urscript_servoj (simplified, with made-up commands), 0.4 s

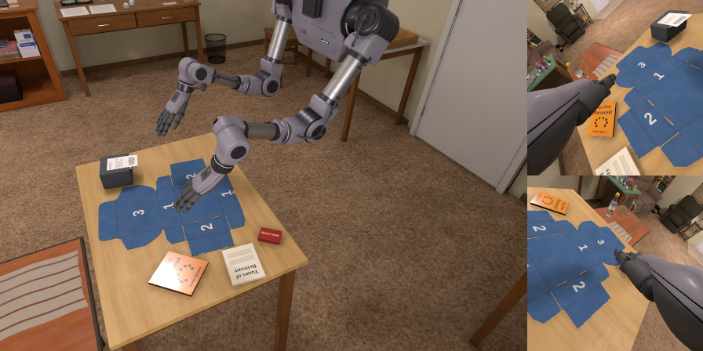R joints 14 -5 102 4 -89 -9, 512 -218 952, -17 3 -99, 97 20 -16, 30, tips 55 104 75, 30 143 97, 5 153 102, -20 145 97, -44 122 85. L joints 28 -3 82 8 -83 -15, 593 213 952, -17 -1 -99, -94 31 16, 27, tips 55 -104 75, 30 -139 102, 5 -153 102, -20 -144 97, -44 -122 85. Torso joints 565. Base. Camera 873 971 1702, -40 -66 -64, -86 51 2
right: servoj([0.2431, -0.0834, 1.7768, 0.0632, -1.5503, -0.1623])
right: rq_move(177)
right: set_thumb([0.055, 0.104, 0.075])
right: set_index([0.030, 0.143, 0.097])
right: set_middle([0.005, 0.153, 0.102])
right: set_ring([-0.020, 0.145, 0.097])
right: set_little([-0.044, 0.122, 0.085])
left: servoj([0.4845, -0.0538, 1.4238, 0.1420, -1.4562, -0.2632])
left: rq_move(182)
left: set_thumb([0.055, -0.104, 0.075])
left: set_index([0.030, -0.139, 0.102])
left: set_middle([0.005, -0.153, 0.102])
left: set_ring([-0.020, -0.144, 0.097])
left: set_little([-0.044, -0.122, 0.085])
set_torso([0.565])
set_base([0.000, 0.000, 0.0000])

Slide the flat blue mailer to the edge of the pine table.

right: servoj([0.2489, -0.0844, 1.7888, 0.0620, -1.5679, -0.1608])
right: rq_move(176)
right: set_ring([-0.020, 0.144, 0.098])
right: set_little([-0.044, 0.122, 0.086])
left: servoj([0.4879, -0.0544, 1.4370, 0.1410, -1.4721, -0.2605])
left: rq_move(180)
left: set_index([0.030, -0.141, 0.099])
left: set_middle([0.005, -0.154, 0.102])
left: set_ring([-0.020, -0.144, 0.098])
set_torso([0.521])
